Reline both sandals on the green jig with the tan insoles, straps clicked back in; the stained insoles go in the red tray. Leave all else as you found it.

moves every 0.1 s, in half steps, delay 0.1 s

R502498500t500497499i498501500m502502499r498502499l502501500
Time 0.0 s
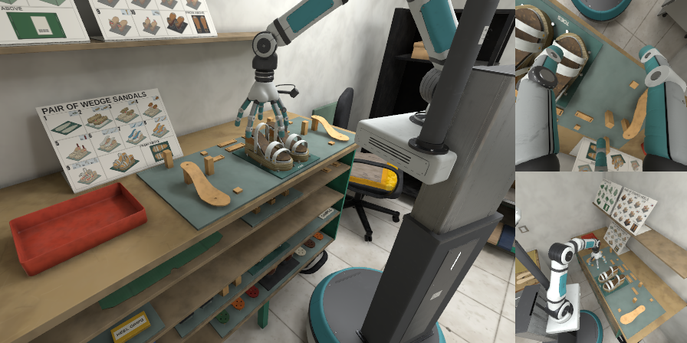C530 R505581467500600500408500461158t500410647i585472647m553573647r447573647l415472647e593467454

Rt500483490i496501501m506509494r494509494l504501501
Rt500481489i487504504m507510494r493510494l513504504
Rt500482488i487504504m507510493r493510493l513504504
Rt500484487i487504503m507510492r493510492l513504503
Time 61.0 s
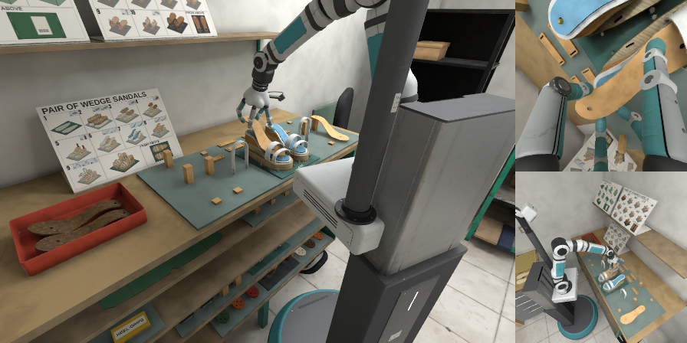C530 R495595511482596523433505426048t500467647i595469643m520526646r482524646l411471645e566483434

R509524494487500488500
R510520492490500490500
R509516494492500491500
R505514497494500493500
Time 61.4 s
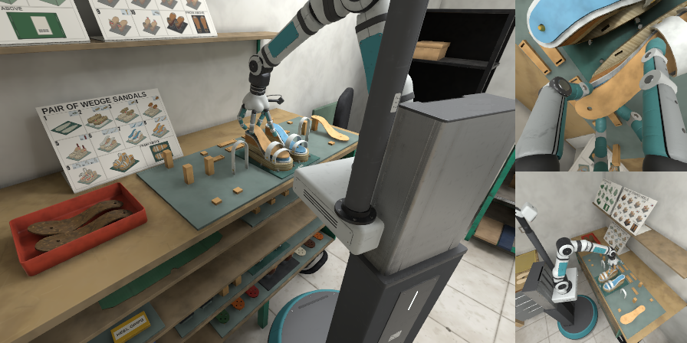C530 R496600510491598515433505426048t500467647i595469643m520526646r482524646l411471645e562485438

R503508497
hold
hold
R504498499
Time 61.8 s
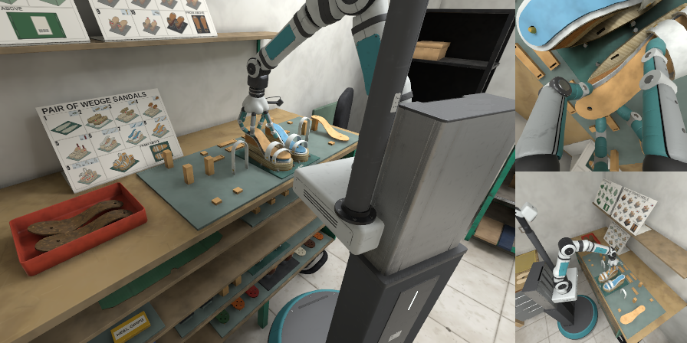C530 R497602510493599513433505426048t500467647i595469643m520526646r482524646l411471645e561486439

hold
R502502500498500500500
R502504500
R504504501
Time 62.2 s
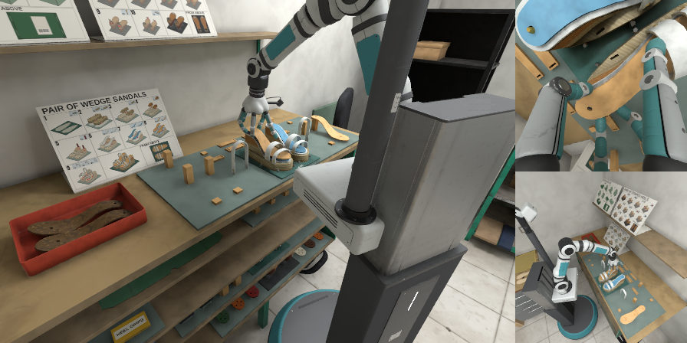C530 R497602510493599512433505426048t500467647i595469643m520526646r482524646l411471645e561486439

R504504499r500490497
hold
hold
R502500500
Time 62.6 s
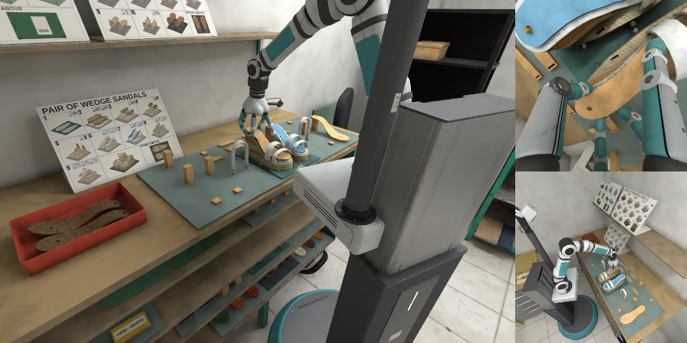C530 R497603510493599512433504426048t500467647i595469643m519526646r481524646l411471645e561486440

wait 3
Rt500507497i503499498m499494498r500495498
Rt500499500i501500500m500499500r500499500
Rm500501500r500501500
Rm501501500r499501500
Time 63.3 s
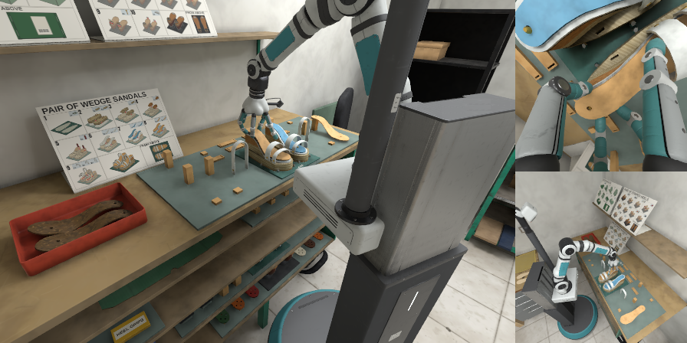C530 R497603510493599512433504426049t500466647i594470644m520526646r481524646l411471645e561486440

Rt500500499m501501500r499501500
Rt500499500m501501500r498502500l498500499
Rt500496500i504498497m503504500r496505500l494498497
Rt500493500i510496493m505506500r495507501l487496492
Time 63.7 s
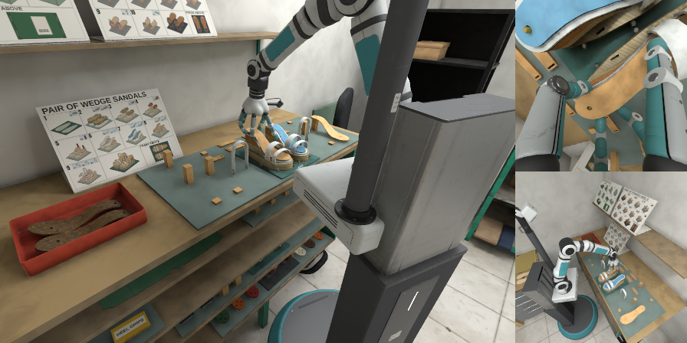C530 R497604510493599512433504426053t500464647i595469643m521528647r480526646l410471645e561487440

Rt500495499i512496491m504505500r496506500l487496492
Ri512496491m502503500l487496491
Ri508497493r499502500l489496492
Ri507498494l491497493
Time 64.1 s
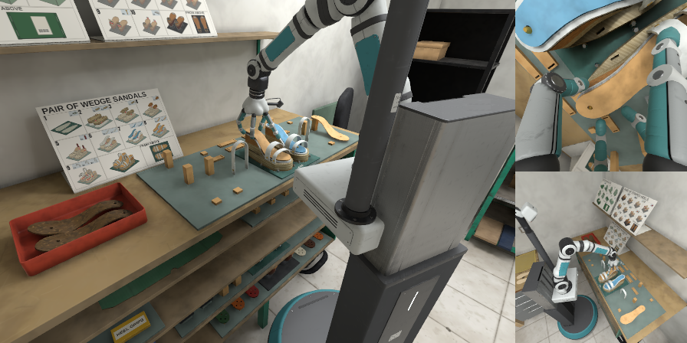C530 R497604510493599512433505426066t500459646i605466636m525533647r476532646l397467637e561486440

R504484499i506498495l494498495
R504458499l496499497
R514438509
R534434525
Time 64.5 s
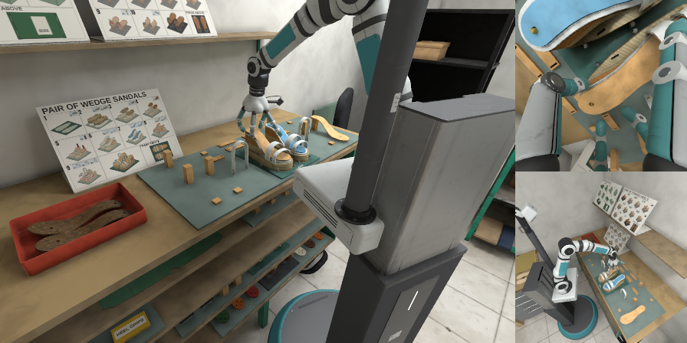C530 R497598510493599512433505426066t500459646i611464631m524533647r476533647l388464630e563485438

R554448544
R569468557
R577484563
R580488567
